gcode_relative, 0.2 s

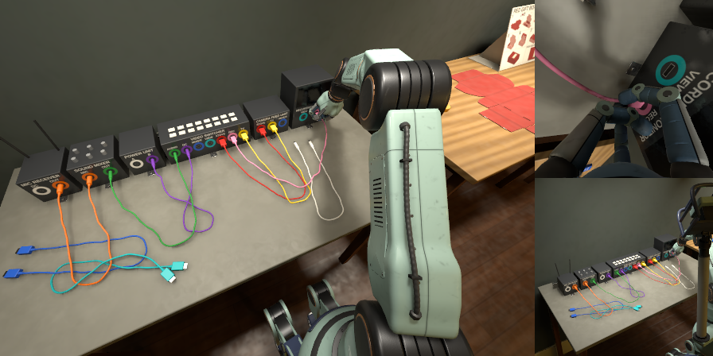R 624 -310 43, 39 -4 -92, 92 -7 39, 14, tips 0 28 103, 8 -4 129, -8 -1 130. Base. Camera 49 180 589, 56 -25 -79, -41 -91 0

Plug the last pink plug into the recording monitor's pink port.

G91 G1 X-0.6 Y0.3 Z-0.2 A0.0 B0.0 C0.0 S0.0
